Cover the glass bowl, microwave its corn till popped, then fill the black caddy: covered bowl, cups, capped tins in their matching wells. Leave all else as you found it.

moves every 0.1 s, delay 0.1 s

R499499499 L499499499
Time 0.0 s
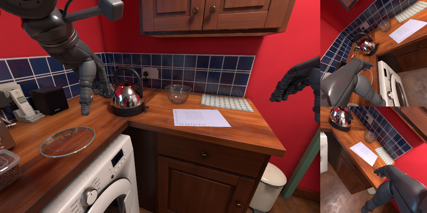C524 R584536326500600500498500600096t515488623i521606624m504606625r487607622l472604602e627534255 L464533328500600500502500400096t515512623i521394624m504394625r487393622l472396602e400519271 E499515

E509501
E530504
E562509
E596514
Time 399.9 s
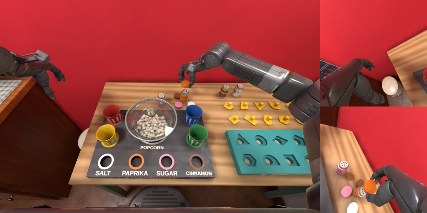C552 R534617378500600500444500583034t515518625i524569626m506566625r490543556l478542551e603568302 L402594345501600500517499401086t515503625i524402625m506403625r490460566l479461559e378589262 E500552

R503507498
R504515498
R505518498
R504517498
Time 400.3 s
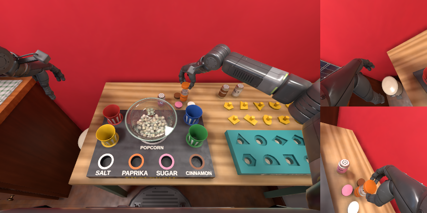C552 R535621378500600500444500583034t516518625i524569626m506566625r489543556l478542551e604571301 L402594345500600500517500401086t515503624i524402625m506403625r490460566l479461559e378589263 E500552

R503514498
R501511499
R500510499
R500509499
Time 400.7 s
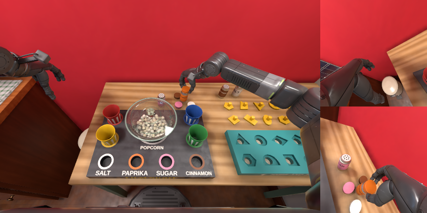C552 R536627378500600500444500583034t516518625i524569626m506566625r489543556l478542551e603573301 L402594345500600500517500401086t515503625i524402625m506403625r490460566l479461559e378589263 E500552

R501508498
hold
hold
R502498498
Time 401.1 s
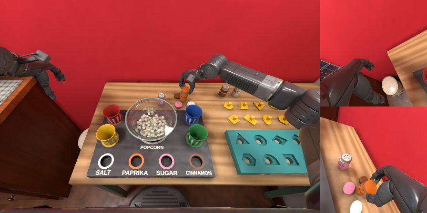C552 R536628378500600501444499583034t515517625i524568625m506565624r489543556l478542551e603574301 L402594346500600500517500401086t515503625i524402625m506403625r490460566l479461559e378589263 E500552

R502490498i499491498m500494498
R500482499
R498476500
R497477499
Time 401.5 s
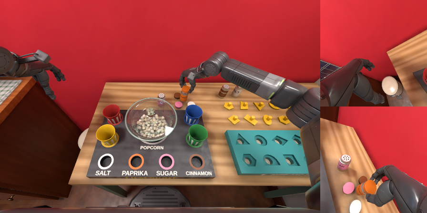C552 R536623378500600500444500583034t515518624i524568626m506565625r489543556l478542551e604571301 L402594345500600499517499401086t515503625i524402625m506403625r490460566l479461559e378589262 E500552

R497481499e498489504
R498488500
R500495500
hold
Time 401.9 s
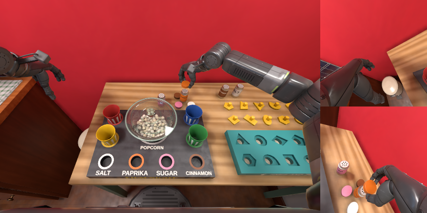C552 R534617378500600500444500583034t515518624i524568626m506565625r489543556l478542551e603569302 L402594345500600500517500401086t515503625i524402625m506403625r490460566l479461559e378589263 E500552

hold
R506499490500504500500
R510499481500508500500
R515499472500511500500
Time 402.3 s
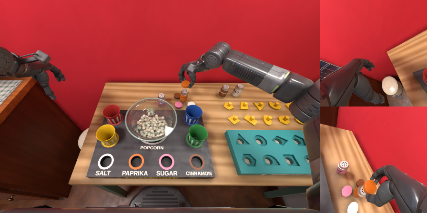C552 R536617376501600500447500585034t515518624i524569626m506565625r489543556l478542551e607569300 L402594345501600500517499401086t515503624i524402625m506403625r490460566l479461559e378589262 E500552

R517499469500513501500
R514499473500511501500
R510500481500508500500
R505499490
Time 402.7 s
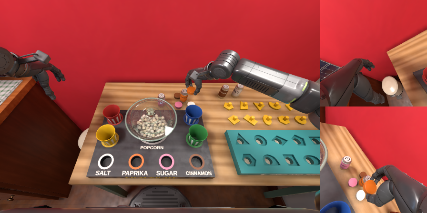C552 R541617365499600500461499592034t515518624i524569626m506565625r489543556l478542551e614569293 L402594345500600500517500401086t515503625i524402625m506403625r490460566l479461559e377589263 E500552

hold
R500499499
hold
R500499500
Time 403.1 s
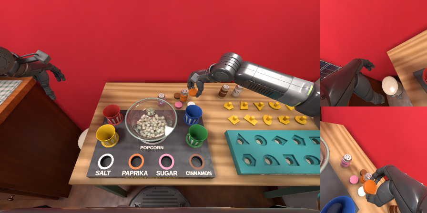C552 R542617364500600500463500593034t515518624i524569626m506565625r489543556l478542551e615569293 L402594345500600500517499401086t515503625i524402625m506403625r490460566l479461559e378589263 E500552

R497499507
R493499515500499500500
R489499523500498500500
R487499527500498500500e479497518
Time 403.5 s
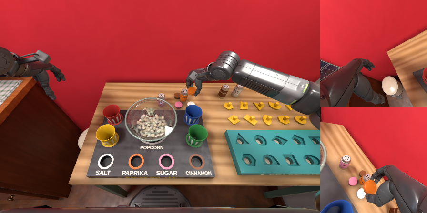C552 R540617368500600500462500592034t515518624i524569626m506565625r489543556l478542551e610569297 L402594345500600500517500401086t515503625i524402625m506403625r490460566l479461559e377589263 E500552

R488499524500498500500
R492498516
R497498507t501520496m500494498
hold
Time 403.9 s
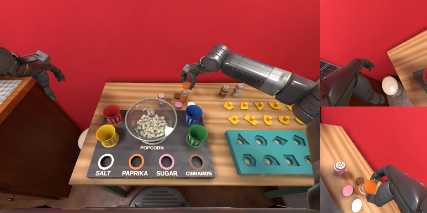C552 R536617377500600499460501592034t515518624i524569626m506565625r489543556l478542551e604568301 L402594345500600500517499401086t515503625i524402625m506403625r490460566l479461559e378589262 E500552

hold
hold
R501507500
R501513501
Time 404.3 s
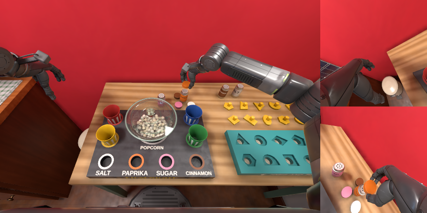C552 R536617377500600500460500592034t515518624i524569626m506566625r489543556l478542551e604569302 L402594345500600500517500401086t515503625i524402625m506403625r490460566l479461559e378589263 E500552

R501517501
R502516500
R502514499
R501510499
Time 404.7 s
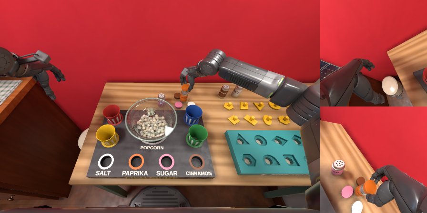C552 R536624378500600499460501592034t515518624i524569626m506566625r489543556l478542551e603572301 L402594345500600500517499401086t515503625i524402625m506403625r490460566l479461559e378589262 E500552

R501506499
hold
hold
hold
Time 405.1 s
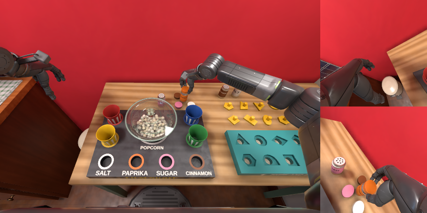C552 R536627378500600500460501592034t515518624i524569626m506566625r489543556l478542551e603573301 L402594345500600500517500401086t515503625i524402625m506403625r490460566l479461559e378589262 E500552

R501500499
R501502499
R501504499
R500504499
R500504499
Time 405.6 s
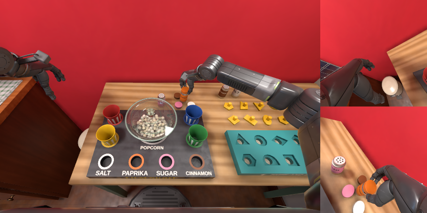C552 R536628378500600500460500592034t515518624i524569626m506566625r489543556l478542551e603574301 L402594345500600500517500401086t515503625i524402625m506403625r490460566l479461559e378589262 E500552

R501504499
R501503499
hold
hold
